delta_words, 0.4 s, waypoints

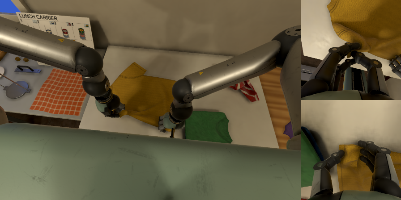R 98 656 164, -4 100 -1, -99 -3 12, 39, tips 0 -25 143, 23 25 146, 0 31 146, -23 31 146. L -165 578 216, 0 100 -1, 99 0 15, 0, tips 0 8 141, 23 12 140, 0 -7 149, -23 14 139. Base. Head 6 64. Camera 1495, 0 90 43, 100 0 0

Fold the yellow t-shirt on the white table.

R right 1 up 24 tipright 1 open 2t500496501i500501500m500499500r500498500 L away 1t500485491i500499500m500521490r500501500 B500500500 E498498
